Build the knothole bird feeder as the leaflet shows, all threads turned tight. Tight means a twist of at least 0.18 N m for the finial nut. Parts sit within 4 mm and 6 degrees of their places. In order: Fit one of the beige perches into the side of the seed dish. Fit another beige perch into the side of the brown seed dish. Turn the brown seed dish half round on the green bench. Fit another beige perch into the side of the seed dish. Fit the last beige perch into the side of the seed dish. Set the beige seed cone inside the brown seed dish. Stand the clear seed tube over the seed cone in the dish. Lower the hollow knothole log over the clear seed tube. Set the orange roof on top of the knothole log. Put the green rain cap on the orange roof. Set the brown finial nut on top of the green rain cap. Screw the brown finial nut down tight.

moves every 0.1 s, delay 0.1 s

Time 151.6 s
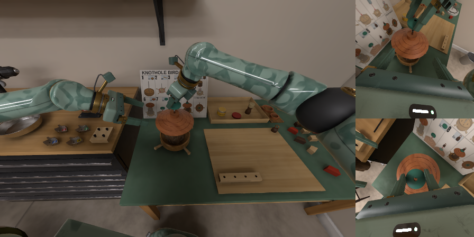C544 R495576350462588528559499581047e575539294 L469575335578556529535500406100e370540275

hold
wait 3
R499504500499500501500
R498507501498500502500
R498508501
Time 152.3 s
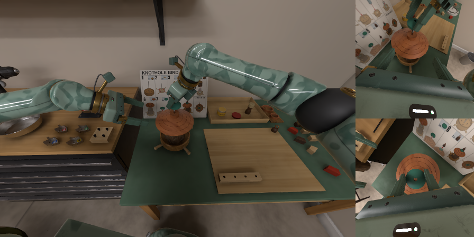C544 R495577350462588528559500580047e575539294 L469575335578556529535500406100e370540275

R499506500
R499505499
R500505499
hold
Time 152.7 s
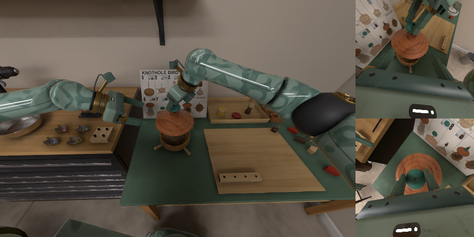C544 R495580351461588527559502580047e574542294 L469575335578556529535500406100e370540275

hold
hold
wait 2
R500503500
R501507501
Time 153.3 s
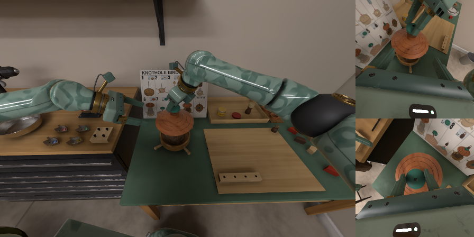C544 R495581350461588527559502580047e574542294 L469575335578556529535500406100e370540275

R501510501
R501511501
R501508501e501502500
Re501499500
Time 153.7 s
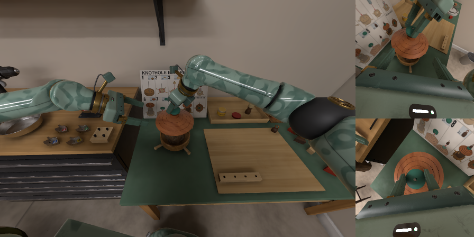C544 R495585351461588526559502580047e575544294 L469575335578556529535500406100e370540275

hold
R501500500
hold
R501503500501500499500
R500505499503500499500
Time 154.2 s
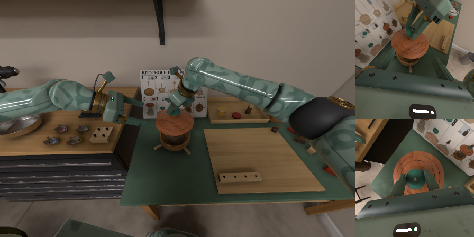C544 R495585351461588527559502580047e575544294 L469575335578556529535500406100e370540275

R500504499502500499500
hold
hold
R500500499500500500523
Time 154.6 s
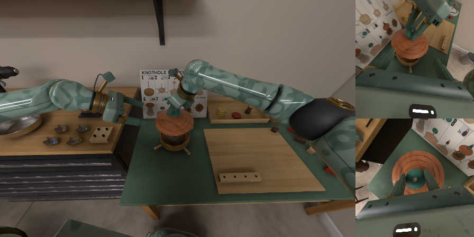C544 R495586350462588529559500580047e575544294 L469575335578556529535500406100e370540275

hold
hold
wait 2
R500500500
hold
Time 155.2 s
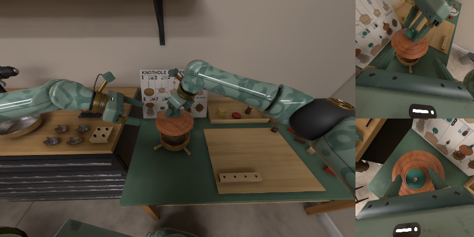C544 R495587350462588528559500580070e575545294 L469575335578556529535500406100e370540275

hold
hold
R507490494
R515482489
R521477487
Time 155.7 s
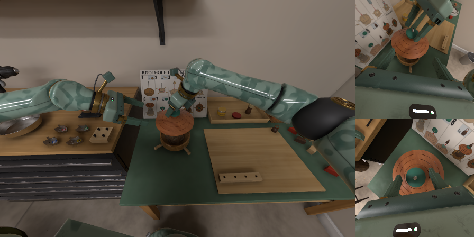C544 R497583348462588529559500580070e579543293 L469575334578556529535500406100e370540275

R525479488
R535484492
R545490495
R552498498
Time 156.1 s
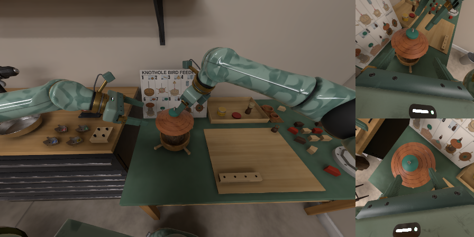C544 R511577345462588529559499580070e591540289 L469575335578556529535500406100e370540275

R555504499e538504480
R555509500
R554511500
R554513501500503500500
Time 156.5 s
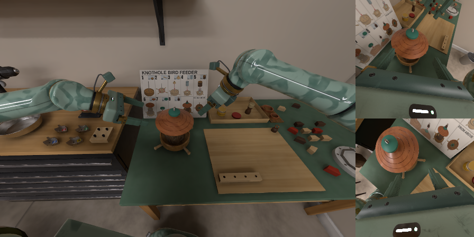C544 R531579345462588529559500580070e603542282 L469575335578556529535500406100e370540275

R554514502501507501500
R553515503503514502500
R553516504504520504500
R554516504505523504500
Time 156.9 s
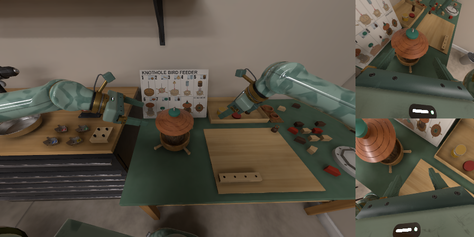C544 R553585346464586536570499571070e616547271 L469575335578556529535500406100e370540275

R554517505505523504500e523507468
R553517505505523503500
R554518505505523503497
R554518505506523502500
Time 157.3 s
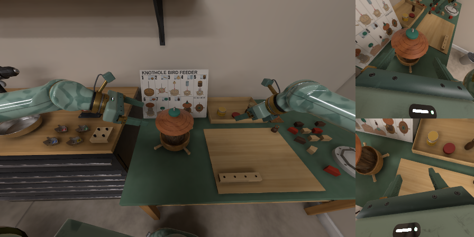C544 R579593348476581554591500540067e627552255 L469575335578556529535500406100e370540275

R554519505507523502500
R553520505507523501500
R554521505506523501500
R554522505506523501500
